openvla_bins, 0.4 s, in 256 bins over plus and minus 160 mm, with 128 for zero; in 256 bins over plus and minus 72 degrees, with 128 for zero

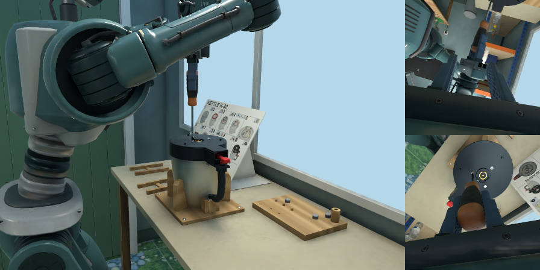R -27 -137 932, -1 98 20, 6 -20 98, 29. L -100 -258 1075, 23 64 -74, 95 3 32, 46. Base. Camera 1207, 1 -98 -21

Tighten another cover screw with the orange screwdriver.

128 129 128 127 197 142 1 128 128 128 128 128 128 108 128 128 128
